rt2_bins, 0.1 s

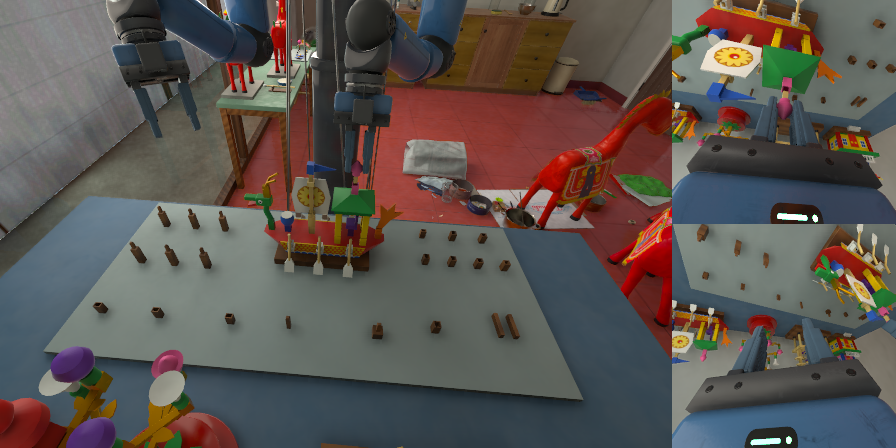R 407 -245 316, 41 28 -87, -57 82 0, 50. L 388 68 254, 35 0 -94, 0 100 0, 21. Base. Camera 869 53 560, -72 -3 -69, -7 100 4

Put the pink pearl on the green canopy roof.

0 128 128 128 128 128 128 118 128 128 126 128 128 128 214 128 128 128
